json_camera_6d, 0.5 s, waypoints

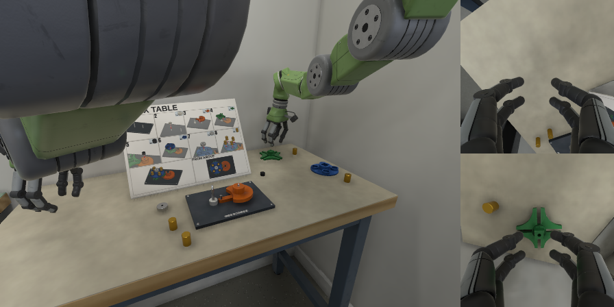R 189 -58 930, -7 88 47, -75 27 -61, 42, tips 19 -29 146, 18 29 147, -18 29 147, -18 -29 146. L -394 102 483, 3 93 37, 14 -37 92, 43, tips 18 30 146, 18 -30 146, -18 -30 146, -18 30 146. Base. Camera 1183, -3 -93 -37
{"right": {"position": [0.189, -0.058, 0.930], "rotation": [0.660, 0.395, -0.639, -0.748, 0.265, -0.609], "gripper": 0.042, "thumb": [0.019, -0.029, 0.146], "index": [0.018, 0.029, 0.147], "middle": [-0.018, 0.029, 0.147], "ring": [-0.018, -0.029, 0.146]}, "left": {"position": [-0.394, 0.102, 0.483], "rotation": [-0.989, -0.022, 0.143, 0.141, -0.371, 0.918], "gripper": 0.043, "thumb": [0.018, 0.030, 0.146], "index": [0.018, -0.030, 0.146], "middle": [-0.018, -0.030, 0.146], "ring": [-0.018, 0.030, 0.146]}, "base": [0.000, 0.000, 0.000]}

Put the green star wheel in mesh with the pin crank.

{"right": {"position": [0.171, -0.055, 0.946], "rotation": [0.655, 0.447, -0.609, -0.748, 0.267, -0.608], "gripper": 0.042, "thumb": [0.019, -0.029, 0.146], "index": [0.018, 0.029, 0.146], "middle": [-0.018, 0.029, 0.146], "ring": [-0.018, -0.029, 0.146]}, "left": {"position": [-0.394, 0.102, 0.483], "rotation": [-0.989, -0.020, 0.143, 0.141, -0.370, 0.918], "gripper": 0.044, "thumb": [0.018, 0.030, 0.146], "index": [0.018, -0.030, 0.147], "middle": [-0.018, -0.030, 0.147], "ring": [-0.018, 0.030, 0.147]}, "base": [0.000, 0.000, 0.000]}
